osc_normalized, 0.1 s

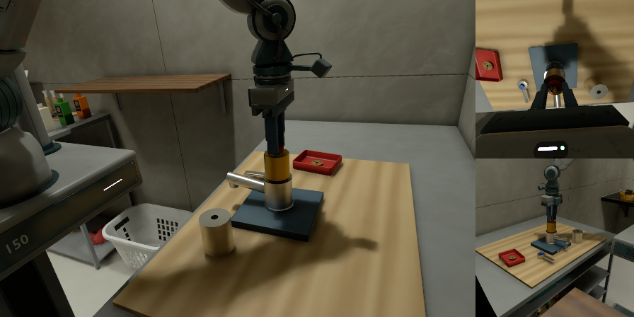R 487 275 171, -1 0 -100, 2 -100 0, 29. Base. Camera 681 -249 392, -43 81 -40, 90 43 -10

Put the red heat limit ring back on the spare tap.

[-0.001, -0.001, -0.016, 0.000, 0.000, 0.000, 0.60, 0.000, 0.000, 0.000]
